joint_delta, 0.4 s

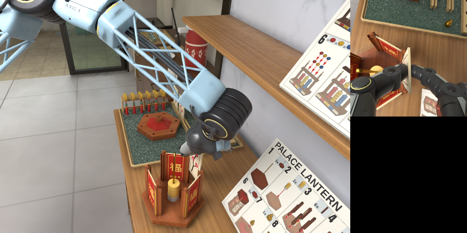R joints 26 46 -37 84 57 82 -56, 648 -447 1011, 30 46 -83, 91 -40 11, 0, tips 0 -11 175, 30 106 172, 0 9 177, -30 98 176. Torso joints 477. Base. Camera 174 -806 1533, 59 57 -57, 71 -70 3

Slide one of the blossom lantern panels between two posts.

R509536518516520460465500t500525486i500503498m500461475r500500500 B500500500
